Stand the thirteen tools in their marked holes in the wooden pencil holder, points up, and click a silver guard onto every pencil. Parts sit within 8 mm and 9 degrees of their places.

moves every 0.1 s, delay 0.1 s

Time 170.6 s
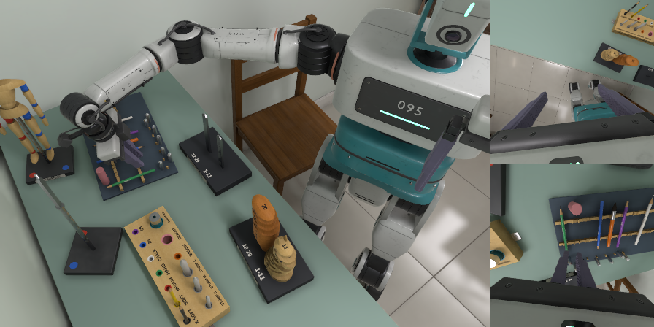C553 R426709409520595525475480595019e465640445 L584624322500600500414500551128e657575326

R458502530512488505500
R462503527510490504500
R473505519507493503500
R485506512504496502500
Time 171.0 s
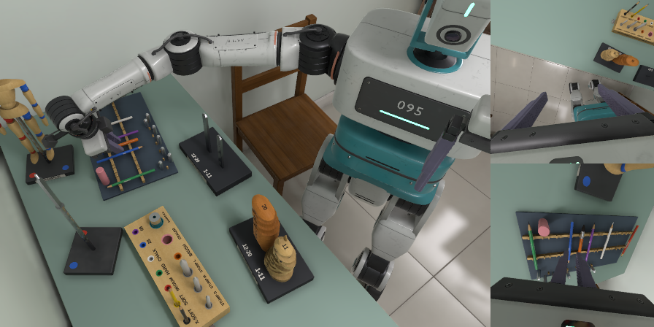C553 R408709422508590543462463584019e464641435 L584624322500600500414500551128e657575326

R493504505
hold
hold
R500501500
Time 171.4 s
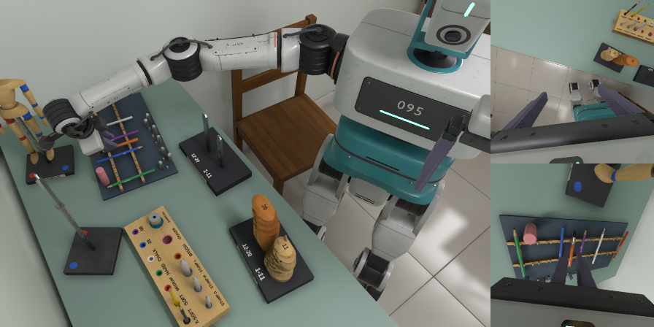C553 R404711425505588547459459582019e464642432 L584624322500600500414500551128e657575326

hold
hold
R500501499
hold
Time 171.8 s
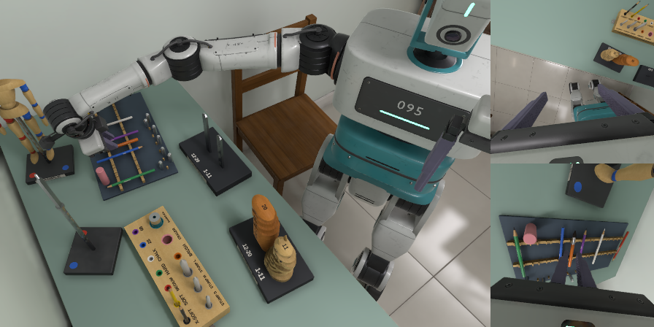C553 R404711425505588547459459582019e464642433 L584624322500600500414500551128e657575326

hold
hold
R500505502
R499510504500500499500
R499514506
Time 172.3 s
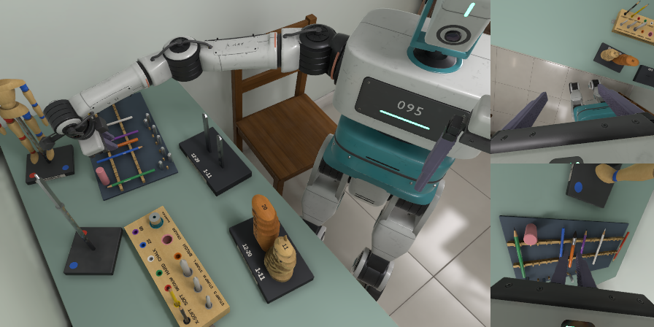C553 R404712425505588547459459582019e464642433 L584624322500600500414500551128e657575326

R499515506
R499513507
R499511506
R499508504
